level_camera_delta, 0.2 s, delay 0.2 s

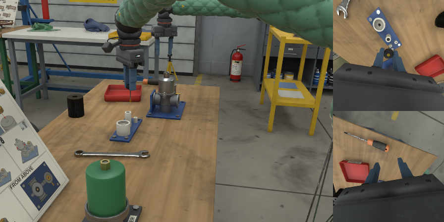R -5 305 1545, 0 100 0, 92 0 39, 50. L -110 318 1045, 0 100 0, -53 0 85, 24. Camera 467, 1 36 93, 100 -2 0

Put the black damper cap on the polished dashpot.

R500501500 L560436574500469500476
